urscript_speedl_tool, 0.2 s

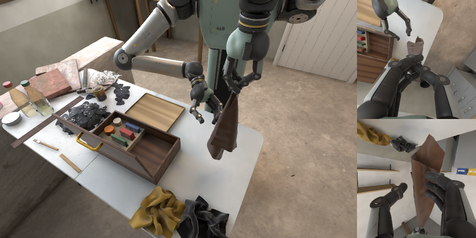R 89 535 481, 18 30 -94, 96 16 24, 39, tips 0 -29 145, 23 27 147, 0 28 147, -23 26 147. L 147 323 413, -1 100 0, 95 1 -30, 0, tips 0 5 144, 23 5 144, 0 -11 149, -23 1 145. Base. Camera 729, -3 74 67, 100 4 0

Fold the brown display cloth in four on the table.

speedl(in_tool([-0.001, 0.020, 0.006, 0.13, 0.15, -0.26]), a=5) # right
rq_move(184) # right
set_thumb([0.000, -0.002, -0.001]) # right
set_index([0.000, 0.000, 0.000]) # right
set_middle([0.000, 0.000, 0.000]) # right
set_ring([0.000, -0.005, -0.001]) # right
speedl(in_tool([-0.013, -0.017, 0.003, -0.02, 0.02, -0.27]), a=5) # left
rq_move(255) # left
set_thumb([0.000, 0.000, 0.000]) # left
set_index([0.000, 0.000, 0.000]) # left
set_middle([0.000, 0.000, 0.000]) # left
set_ring([0.000, 0.000, 0.000]) # left
set_base([0.000, 0.000, 0.00])
